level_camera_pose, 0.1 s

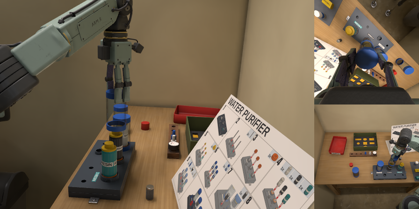R -109 213 798, 0 100 0, -60 0 80, 56. Base. Camera 459, 1 29 96, 100 -4 0
R473553450500600500440500580056 B500500500

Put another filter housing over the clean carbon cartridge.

R473558450500600500440500580046
